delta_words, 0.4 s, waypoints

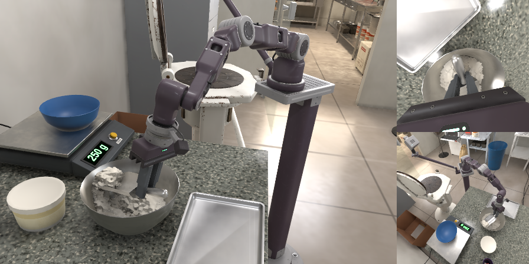R -104 490 625, -23 97 -3, -61 -16 -77, 17. Camera 591, 2 46 89, 100 -5 0

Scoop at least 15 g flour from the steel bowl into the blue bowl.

R right 5 up 25 near 3 tipaway 12 tipleft 15 close 17
